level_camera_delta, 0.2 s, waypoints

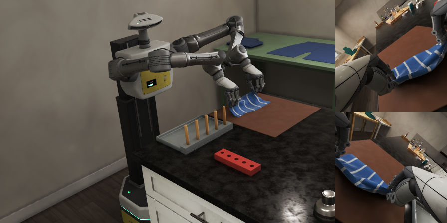R 253 818 1889, 4 100 -3, 69 -4 -72, 2, tips 18 44 133, 24 61 135, 7 62 135, -11 59 131. L 396 818 2027, 3 100 -4, -69 4 72, 0, tips 18 -44 132, 25 -60 134, 7 -62 134, -11 -59 131. Base. Camera 1791, -4 40 91, 99 11 0

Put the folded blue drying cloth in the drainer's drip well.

R514420471498500499498t500503499i500497498m500498499r500500500 L514420471499500498499t500497499i499502499m500501500r500500500 B500500500
